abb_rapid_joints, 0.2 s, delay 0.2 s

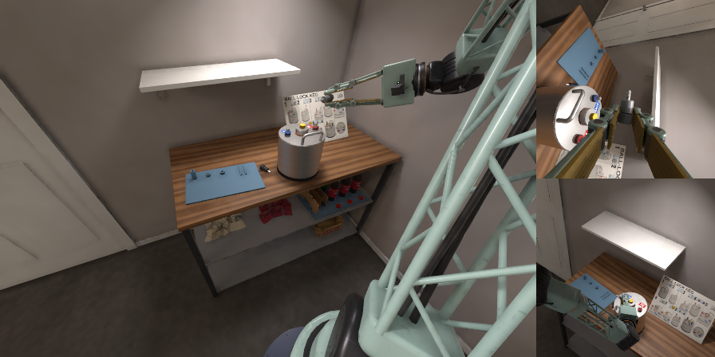R joints 56 21 116 73 77 -35, 634 -335 403, 75 56 -35, 39 6 92, 27. Torso joints 20. Camera 57 176 658, 69 -31 -66, -41 -91 0
MoveAbsJ [56.2,21.4,115.6,73.4,77.0,-35.0], vmax, fine, tool0;
g_MoveTo 26.7;
Set_torso [20.0];

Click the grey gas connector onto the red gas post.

MoveAbsJ [56.1,31.0,112.3,80.7,84.9,-15.7], vmax, fine, tool0;
g_MoveTo 17.2;
